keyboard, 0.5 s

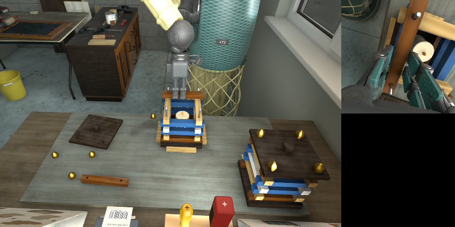R 36 496 686, 0 100 0, -4 0 -100, 29. Base. Camera 1514, 0 67 74, 100 0 0

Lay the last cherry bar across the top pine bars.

> a2 r23 s1 z9
